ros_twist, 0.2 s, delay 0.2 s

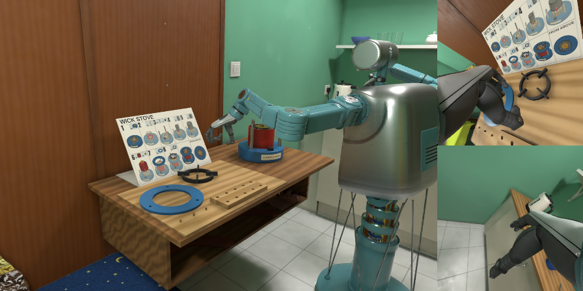R 423 -521 283, 0 0 -100, 88 -48 0, 96, tips 15 -12 123, 21 106 124, 4 106 125. L 426 559 174, 2 1 -100, -64 -77 -2, 32, tips 16 -14 109, 15 -79 109, 6 -44 74. Base. Camera -561 1283 538, 77 -56 -29, -58 -81 2

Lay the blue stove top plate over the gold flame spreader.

right_twist: {linear: {x: 0.000, y: 0.000, z: 0.000}, angular: {x: 0.00, y: 0.00, z: 0.00}}
right_gripper: {position: 0.096}
right_thumb: {thumb_x: 0.000, thumb_y: 0.000, thumb_z: 0.000}
right_index: {index_x: 0.000, index_y: 0.000, index_z: 0.000}
right_middle: {middle_x: 0.000, middle_y: 0.000, middle_z: 0.000}
left_twist: {linear: {x: -0.086, y: 0.200, z: -0.094}, angular: {x: -0.01, y: 0.01, z: 0.35}}
left_gripper: {position: 0.032}
left_thumb: {thumb_x: 0.000, thumb_y: 0.000, thumb_z: 0.000}
left_index: {index_x: 0.000, index_y: 0.000, index_z: 0.000}
left_middle: {middle_x: 0.000, middle_y: 0.000, middle_z: 0.000}
cmd_vel: {linear: {x: 0.000, y: 0.000}, angular: {z: 0.00}}
